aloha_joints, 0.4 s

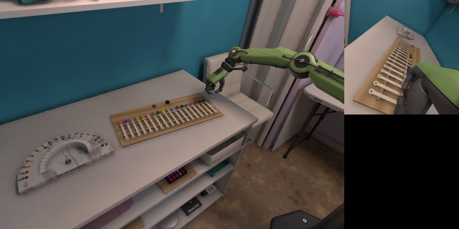R joints -51 111 34 62 110, 440 -688 85, 1 6 -100, 100 7 1, 6, tips 18 32 106, 18 62 108, 6 44 74, -10 40 66. Torso joints 566. Base. Camera 906 92 659, -23 -74 -64, -96 26 4
[-0.882, 1.935, 0.589, 1.081, 1.913, 0.06, 0.018, 0.032, 0.106, 0.018, 0.062, 0.108, 0.006, 0.044, 0.074, -0.010, 0.040, 0.066, 0.566, 0.000, 0.000, 0.000]

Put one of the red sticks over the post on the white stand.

[-0.883, 1.857, 0.655, 0.993, 1.859, 0.06, 0.017, 0.032, 0.106, 0.018, 0.063, 0.108, 0.006, 0.044, 0.075, -0.010, 0.040, 0.066, 0.566, 0.000, 0.000, 0.000]
